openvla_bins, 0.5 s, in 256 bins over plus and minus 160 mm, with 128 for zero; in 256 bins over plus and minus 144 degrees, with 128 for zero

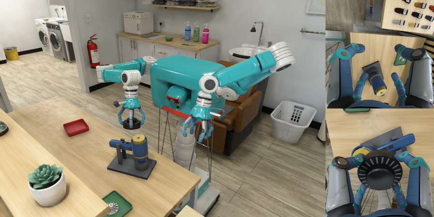R -146 67 1083, -2 96 27, -6 -27 96, 76, tips 0 -44 123, 44 0 123, 0 45 123, -45 0 123. L 136 109 932, -20 96 20, 23 24 -94, 77, tips 0 46 123, 45 0 123, 0 -45 123, -45 0 123. Base. Camera 819, -1 -88 -48

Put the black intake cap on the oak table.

86 142 209 125 142 132 122 128 128 128 128 128 128 128 128 128 128 128 128 128 128 128 128 128 128 157 128 128 128 128 128 128 128 128 128 128 128 128 128 128 128
